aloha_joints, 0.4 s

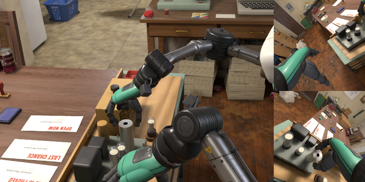R joints 119 28 -84 95 -115 85 -114, 622 -28 159, 1 0 -100, 100 2 1, 52, tips 15 13 124, 23 80 125, 6 81 125, -10 41 66, -21 39 59. L joints 115 81 -59 121 86 -92 38, 491 311 246, 0 0 -100, -100 0 0, 96, tips 15 12 123, 21 -106 124, 4 -106 125, -13 -107 122, -28 -104 102. Torso joints 99. Base. Camera 364 740 749, 23 -83 -51, -97 -23 -6
[2.008, 1.415, -1.027, 2.105, 1.501, -1.613, 0.667, 1.00, 0.015, 0.012, 0.123, 0.021, -0.106, 0.124, 0.004, -0.106, 0.125, -0.013, -0.107, 0.122, -0.028, -0.104, 0.102, 2.082, 0.494, -1.464, 1.666, -1.999, 1.477, -1.990, 0.55, 0.015, 0.013, 0.124, 0.023, 0.080, 0.125, 0.006, 0.081, 0.125, -0.010, 0.041, 0.066, -0.021, 0.039, 0.059, 0.099, 0.000, 0.000, 0.000]

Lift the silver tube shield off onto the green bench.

[2.008, 1.414, -1.027, 2.104, 1.501, -1.613, 0.666, 1.00, 0.015, 0.012, 0.123, 0.021, -0.106, 0.124, 0.004, -0.106, 0.125, -0.013, -0.107, 0.122, -0.028, -0.104, 0.102, 2.054, 0.504, -1.483, 1.684, -2.028, 1.452, -1.970, 0.24, 0.016, 0.031, 0.122, 0.023, 0.070, 0.125, 0.006, 0.069, 0.124, -0.010, 0.041, 0.065, -0.021, 0.039, 0.058, 0.099, 0.000, 0.000, 0.000]
